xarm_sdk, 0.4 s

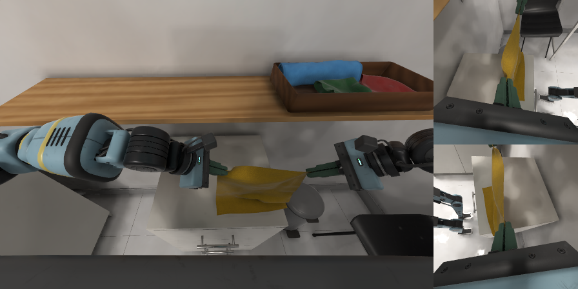R 396 -267 963, 23 60 -77, 96 1 29, 2. L 399 -15 968, 22 -68 -70, -95 0 -30, 2. Base. Head 0 49. Camera 185 0 1323, 66 0 -75, 0 -100 0
right.set_servo_cartesian([396.0, -267.3, 963.2, 159.0, -34.7, 102.9])
right.set_gripper_position(14)
left.set_servo_cartesian([399.4, -15.0, 967.6, -157.0, -40.2, -105.5])
left.set_gripper_position(14)
base.move(0.0, 0.0, 0.0)
head.move(0.1, 48.8)

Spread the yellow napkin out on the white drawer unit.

right.set_servo_cartesian([442.2, -266.8, 918.9, 147.8, -32.1, 108.7])
right.set_gripper_position(22)
left.set_servo_cartesian([446.7, -14.9, 923.8, -145.1, -37.0, -112.7])
left.set_gripper_position(22)
base.move(-0.1, 0.0, 0.0)
head.move(0.1, 48.7)
